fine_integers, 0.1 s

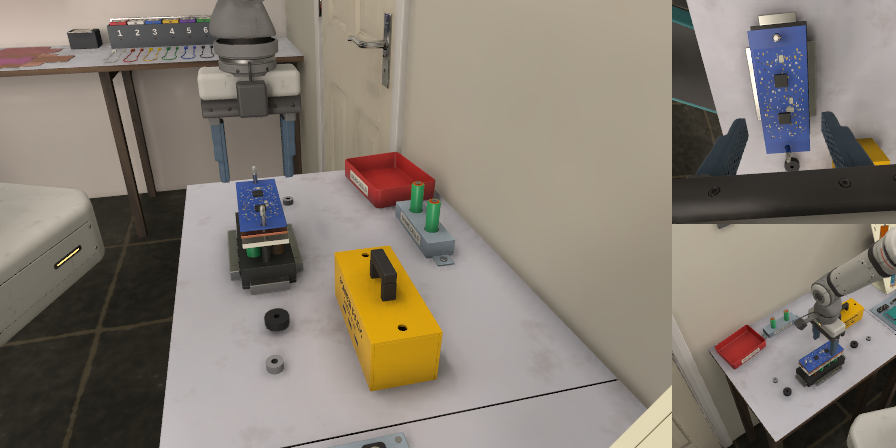R 392 214 952, -1 -1 -100, 91 41 -1, 68. Base. Camera 605 -312 1182, -18 86 -49, 98 20 -1
39156,21432,95238,-17004,-26352,153,6752,0,0,0

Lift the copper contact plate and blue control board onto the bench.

39162,21436,92319,-17005,-26352,142,6752,-12,0,0
